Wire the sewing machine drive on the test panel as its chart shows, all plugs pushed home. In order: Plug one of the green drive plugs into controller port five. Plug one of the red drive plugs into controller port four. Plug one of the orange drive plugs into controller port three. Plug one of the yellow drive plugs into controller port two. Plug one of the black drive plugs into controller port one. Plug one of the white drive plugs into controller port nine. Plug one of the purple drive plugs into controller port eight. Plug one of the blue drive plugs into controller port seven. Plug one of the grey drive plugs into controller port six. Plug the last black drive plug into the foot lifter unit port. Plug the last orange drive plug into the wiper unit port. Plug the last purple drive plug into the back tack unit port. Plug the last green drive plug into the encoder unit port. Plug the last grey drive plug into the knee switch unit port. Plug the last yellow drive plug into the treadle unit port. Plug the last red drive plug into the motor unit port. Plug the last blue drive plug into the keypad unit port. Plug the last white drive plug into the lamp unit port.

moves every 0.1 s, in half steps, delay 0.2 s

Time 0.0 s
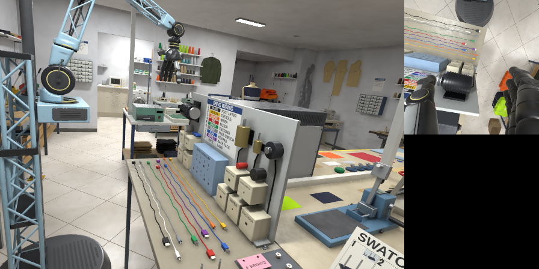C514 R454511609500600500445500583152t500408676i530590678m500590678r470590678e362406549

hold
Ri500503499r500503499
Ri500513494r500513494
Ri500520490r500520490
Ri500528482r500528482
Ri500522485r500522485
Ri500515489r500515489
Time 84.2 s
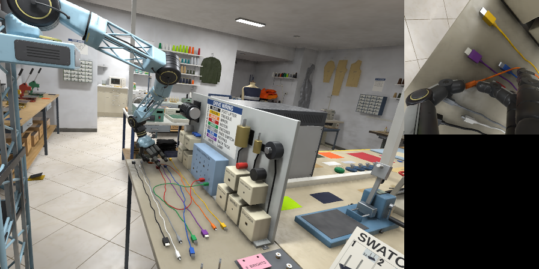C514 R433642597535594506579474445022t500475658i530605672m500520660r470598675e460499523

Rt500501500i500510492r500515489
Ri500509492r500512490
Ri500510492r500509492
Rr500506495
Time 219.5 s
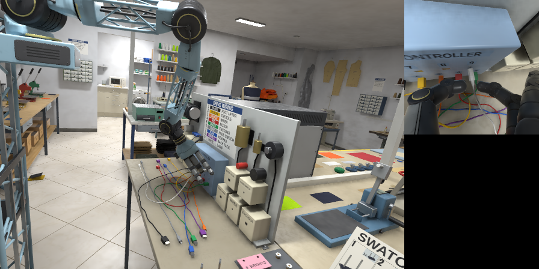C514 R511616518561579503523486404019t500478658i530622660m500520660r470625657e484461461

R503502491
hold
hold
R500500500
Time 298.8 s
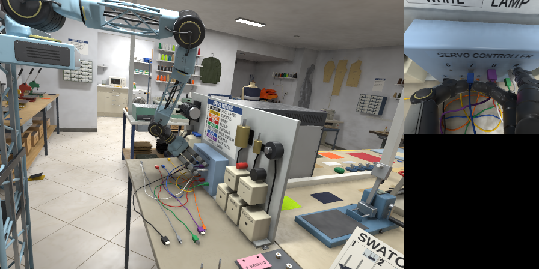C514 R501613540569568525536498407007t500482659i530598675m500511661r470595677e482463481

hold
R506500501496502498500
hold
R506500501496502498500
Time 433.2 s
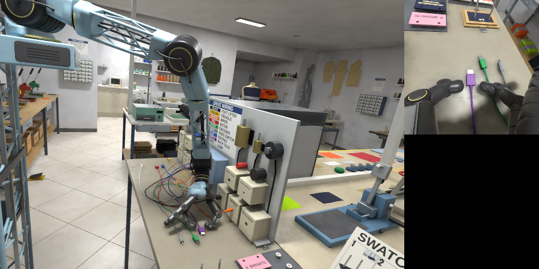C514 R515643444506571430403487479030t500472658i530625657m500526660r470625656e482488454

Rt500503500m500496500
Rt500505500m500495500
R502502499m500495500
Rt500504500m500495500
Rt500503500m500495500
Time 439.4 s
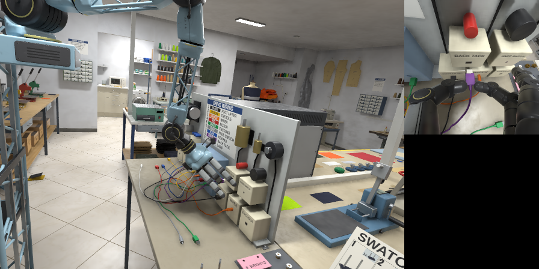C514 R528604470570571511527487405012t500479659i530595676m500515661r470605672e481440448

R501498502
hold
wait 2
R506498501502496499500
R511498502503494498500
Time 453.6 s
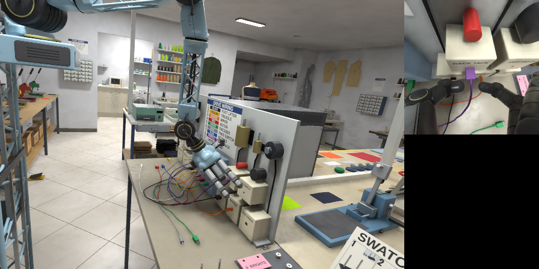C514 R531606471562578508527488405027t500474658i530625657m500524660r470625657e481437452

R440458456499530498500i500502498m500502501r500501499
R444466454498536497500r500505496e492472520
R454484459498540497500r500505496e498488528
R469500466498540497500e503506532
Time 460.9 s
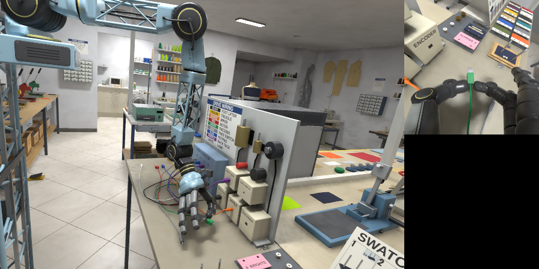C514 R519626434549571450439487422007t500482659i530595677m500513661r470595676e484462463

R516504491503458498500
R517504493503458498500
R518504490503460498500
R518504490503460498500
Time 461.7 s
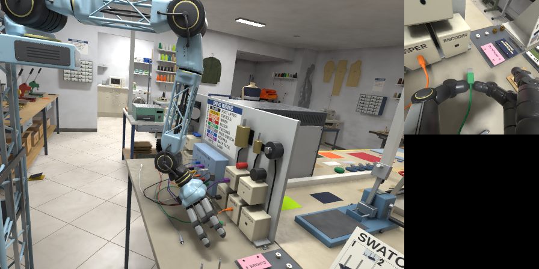C514 R526628432568572486491490401007t500483659i530595677m500513661r470595676e483463445

R530504494504462499500
R538506498504464499500
R548506503503470500500
R557506509503478500500
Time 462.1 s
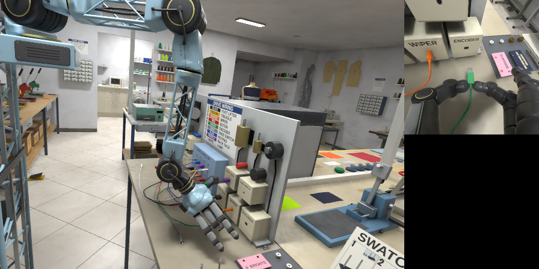C514 R530628431569572507518492402007t500483659i530595677m500513661r470595676e482464434

R556504514503488500500
R544502514500494500500e503508505
R527500511e503504515
hold
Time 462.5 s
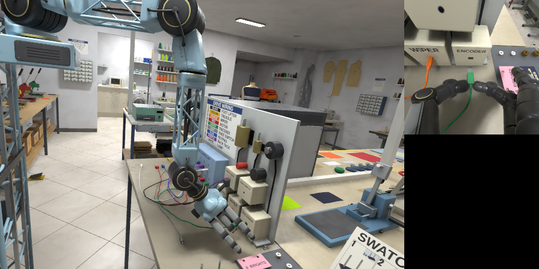C514 R541630433567572519533494406007t500483659i530595677m500513661r470595676e481466429

hold
hold
hold
R509498503
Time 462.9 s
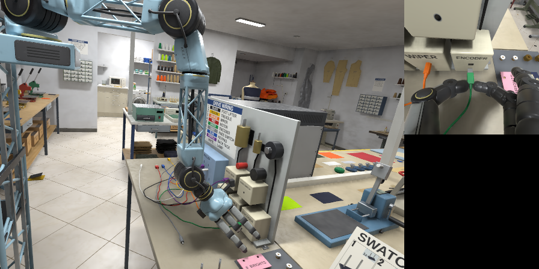C514 R544630435567572519534493406007t500483659i530595677m500513661r470595676e481467431

R517498503502502499500
R518498505
R509500503501502502500
R508498504
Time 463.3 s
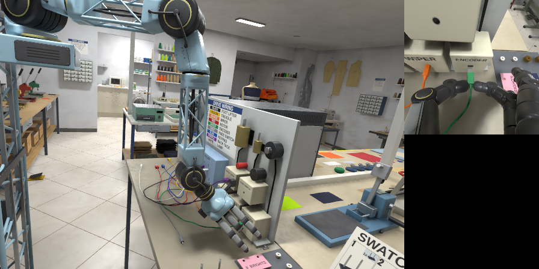C514 R546630435567571519534493406007t500483659i530595677m500513661r470595676e481467431

R507498503
hold
hold
R503500500
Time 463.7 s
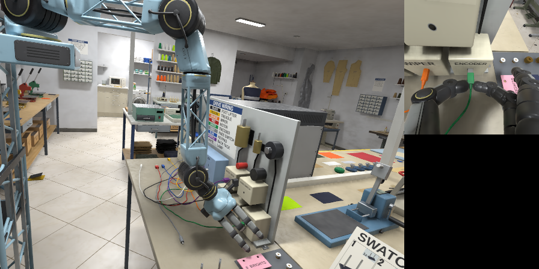C514 R547630436567572519533494406007t500483659i530595677m500513661r470595676e481467431

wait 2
R507500503
R509500503499498498500
R512498504
R512498504499498498500
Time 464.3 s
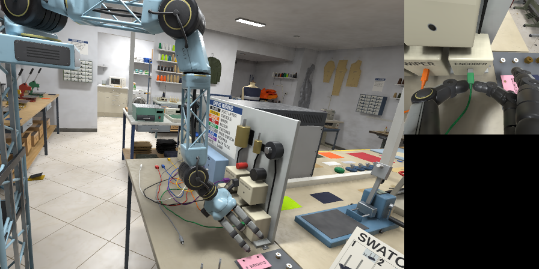C514 R548630436567572519533494406007t500483659i530595677m500513661r470595676e481467431

R515498504
R516498506
R520496508
R522496507
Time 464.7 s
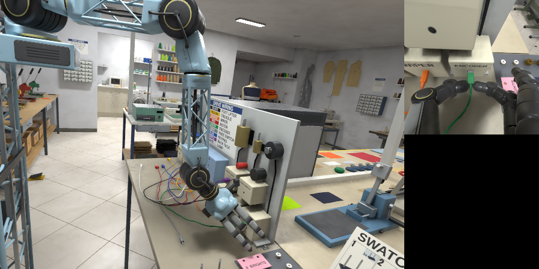C514 R549630436567572519534493406007t500483659i530595677m500513661r470595676e481467432

R525498507
R521502505
R518502505
R518504505
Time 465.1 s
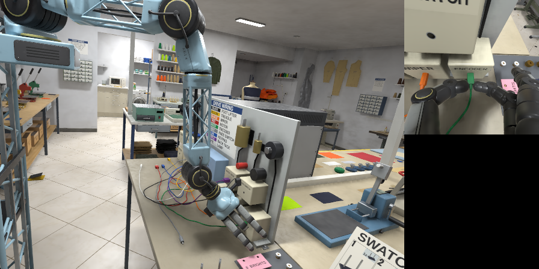C514 R550630437567572519534493406007t500483659i530595677m500513661r470595676e481467432

R518504505
hold
R512502504
R506500501
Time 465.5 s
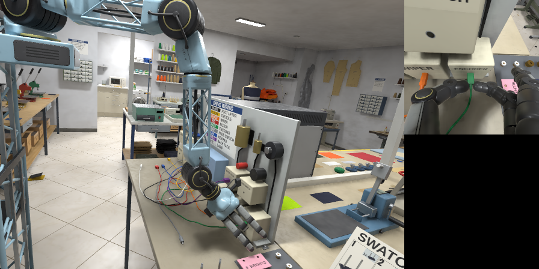C514 R550630437567572519534493406007t500483659i530595677m500513661r470595676e481468432

R503500500
R499500498
R499500498500498500500
hold
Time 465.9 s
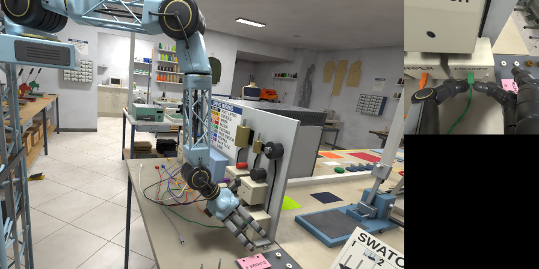C514 R550630437567571519534493406007t500483659i530595677m500513661r470595676e481467432

hold
hold
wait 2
R497500500
hold
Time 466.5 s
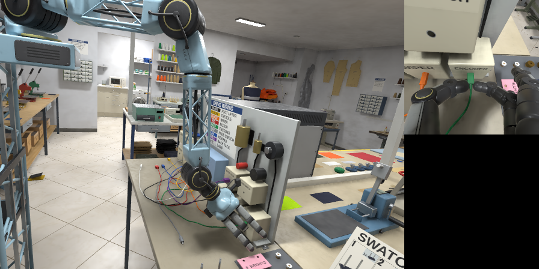C514 R550630437567571520535493407007t500483659i530595677m500513661r470595676e481467431

hold
R498500497t500510494m500483490
Rt500500499m500499500
Rt500499500m500501500
Rt500499500
Rt500499500m500502500
R500500500t500498500m500502500
Rt500495500i500502499m500506500r500502499
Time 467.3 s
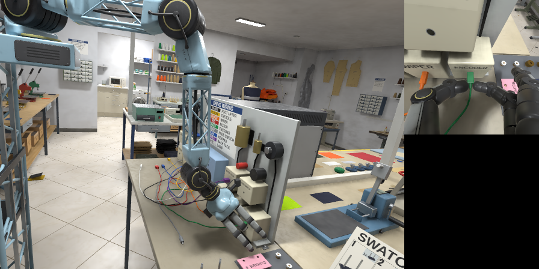C514 R550630436567571520535493407008t500482659i530595677m500513661r470595676e481467431

Rt500492499i500515491m500508499r500515492
Rt500495499i500521488r500522487
Ri500523486r500523485
Ri500516489
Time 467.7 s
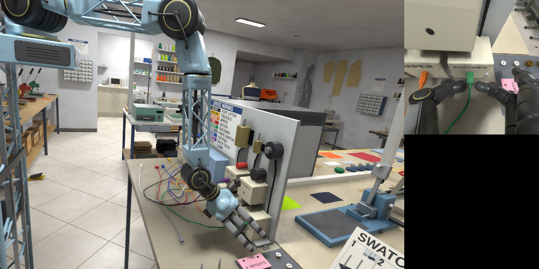C514 R550630436567571520535493407017t500478659i530598675m500518661r470598675e481468431

Rr500510492
Rt500501500i500505496
Rt500501500i500504496r500504497
hold
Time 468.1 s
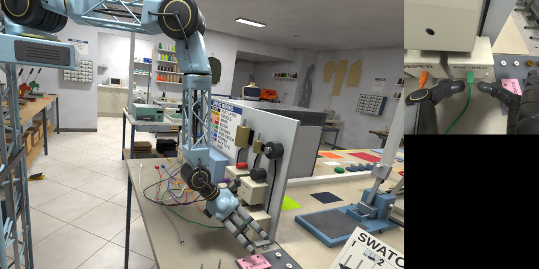C514 R550630436567571520535493407024t500475658i530621661m500522660r470621660e481468431

Ri500503497
R496492501i500505496
R489480498r500501499e502480503
R475466493500506500500i500503497
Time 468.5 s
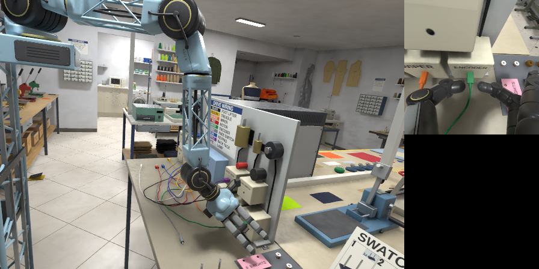C514 R550630436567571520535493407023t500476658i530621660m500522660r470624658e481468431

R455462488500514500500r500502498
R439462486499522498500
R428464484499530498500e503460529
R428468484498536497500e504468534
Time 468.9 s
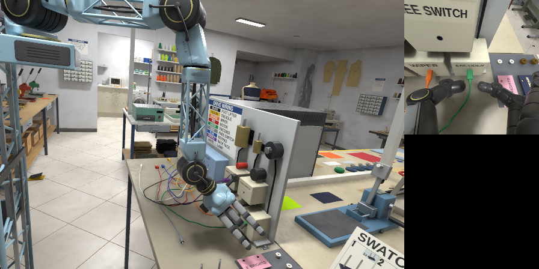C514 R545624435568571517531493405023t500476658i530625657m500522660r470623659e481461432

R432476486498540497500e505478538
R441486492498542497500e506490544
R452494497499540498500e507498549
R462500502496540498500e507502549
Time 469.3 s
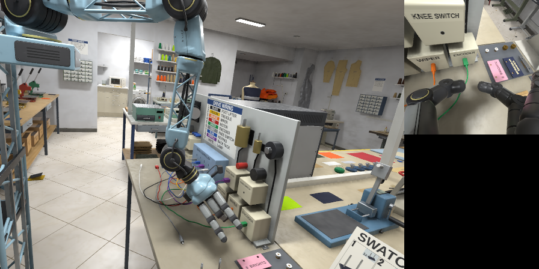C514 R531618431571570500508492401023t500476658i530625657m500522660r470623659e482454437

R467504506496540498500e506510547
R469506507496542498500e505514553
R470506506496542498500
R471506508497542500500
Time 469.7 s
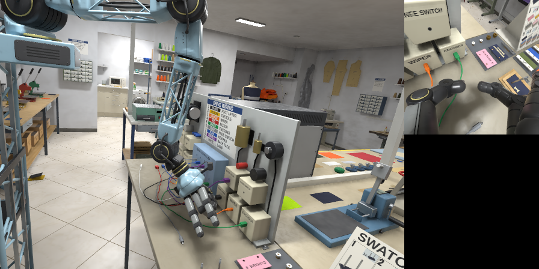C514 R523617431570569480481491402023t500476658i530625657m500522660r470623659e483454446

R472506505496540501500
R472506505496540501500
R472506505494542499500
R474506508496542498500
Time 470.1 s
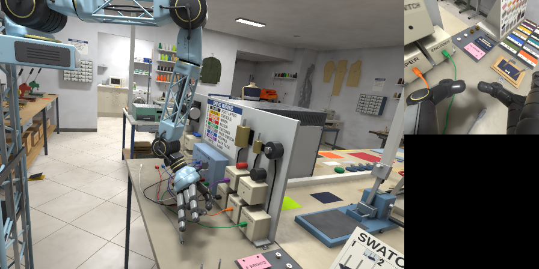C514 R517618431562568461454490412023t500476658i530625657m500522660r470623659e483456454

R473506507497540500500
R472508505496540501500
R473506504496542501500
R473512507497542502500
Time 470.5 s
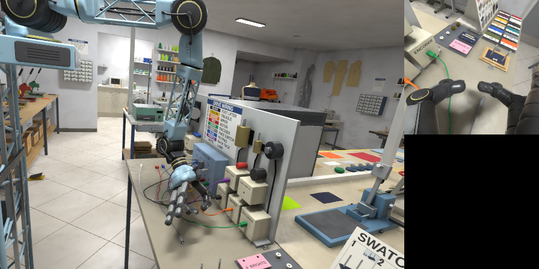C514 R511619432549567444432489428023t500476658i530625657m500522660r470623659e484458460

R473516504498540501500
R470526502497540502500
R467536501496540501500
R465548502497538502500
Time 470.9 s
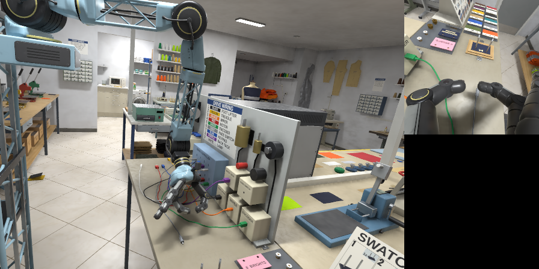C514 R505621432531566431415487450023t500476658i530625657m500522660r470623659e484461462

R468550500498532501500
R476544497498526501500
R483532497498518501500
R489520498500510500500
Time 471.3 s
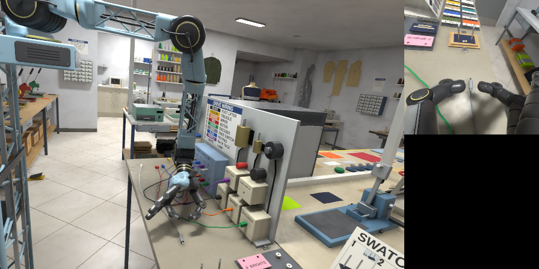C514 R498629432511564424405486474023t500476658i530625657m500522660r470623659e484472460

hold
hold
R500500500500500500500
hold
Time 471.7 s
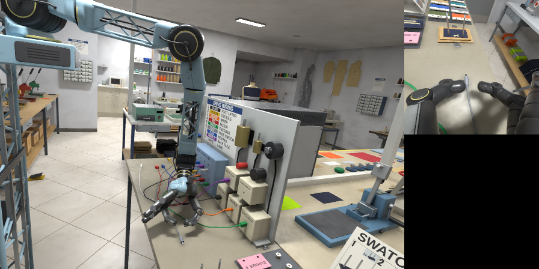C514 R495634432505564423403486482023t500476658i530625657m500522660r470623659e483477459

R500502500
R504512495
R508526487500498500500
R510538483
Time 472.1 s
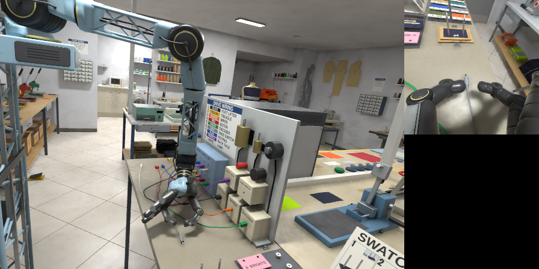C514 R495634432504564423403486482023t500476658i530625657m500522660r470623659e483478459

R510540486500496500500
R504536492
R502528496
R500516500
